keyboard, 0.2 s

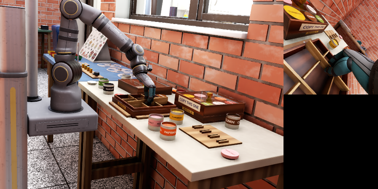R 56 333 1204, 3 100 -4, 53 -5 -85, 0, tips 14 33 104, 18 46 105, 3 45 105. Base. Camera 1175, 2 25 97, 100 -9 0

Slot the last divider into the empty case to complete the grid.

> a1 f8 x1
